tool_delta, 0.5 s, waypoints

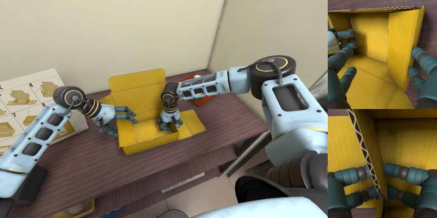R 30 569 393, 1 100 -3, -95 0 -31, 0, tips 19 -7 108, 19 8 108, -19 8 109, -19 -8 108. L -163 459 331, 51 85 17, -81 53 -26, 88, tips 19 52 131, 19 -52 131, -19 -52 131, -19 52 131. Base. Camera 574, 0 74 67, 100 0 0

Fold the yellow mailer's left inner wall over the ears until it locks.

R501493499499504500500t500506495i500491494m500492495r500509494 L500500500501500501499t500499500i500500500m500500500r500497501 B500500499
